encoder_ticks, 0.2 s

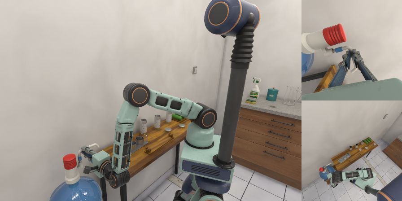R joints -39 62 9 108 -116 93 78, 583 212 174, 93 -37 0, -1 -1 100, 11. Torso joints 395. Base. Camera 23 800 684, 31 -90 -30, -94 -33 1
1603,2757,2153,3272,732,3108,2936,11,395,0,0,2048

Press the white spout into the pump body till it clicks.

1602,2771,2151,3264,732,3109,2941,0,395,0,0,2048
